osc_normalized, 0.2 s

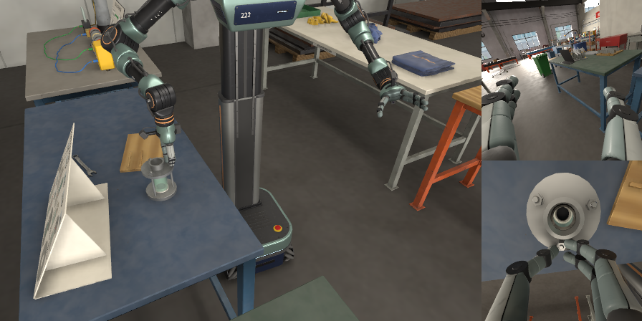R 311 -416 128, 0 0 -100, -100 1 0, 7, tips 0 -13 146, 12 12 146, -12 10 146. L 467 380 248, 91 -40 -7, -41 -87 -28, 126, tips 0 75 145, 12 -74 147, -12 -74 147. Base. Camera 1243 -519 808, -75 29 -60, 36 93 0

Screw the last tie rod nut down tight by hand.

[0.013, 0.000, -0.006, 0.001, 0.000, -0.523, 0.95, 0.000, 0.012, -0.007, 0.000, 0.000, 0.000, 0.000, 0.000, 0.000, 0.000, 0.000, 0.000, 0.000, 0.000, 0.000, -1.00, 0.000, 0.000, 0.000, 0.000, 0.000, 0.000, 0.000, 0.000, 0.000, 0.000, 0.000, 0.000]
